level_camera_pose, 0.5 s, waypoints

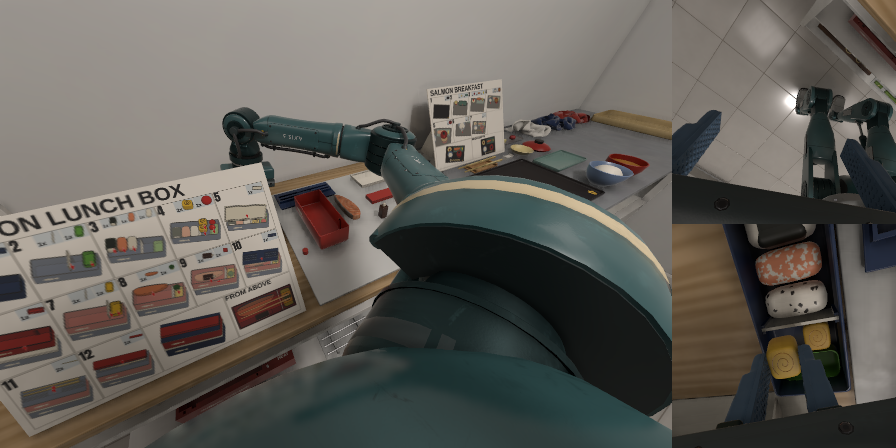R -219 363 461, -14 99 -7, 88 16 44, 27. L -393 221 -202, 0 100 0, 60 0 80, 110. Base. Head -53 42. Camera 444, 0 67 74, 100 0 0
R445591365486599493588516544027 L402555200500600500560500580110 B500500500 E500500

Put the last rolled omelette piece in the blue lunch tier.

R445598365486599493588516544026
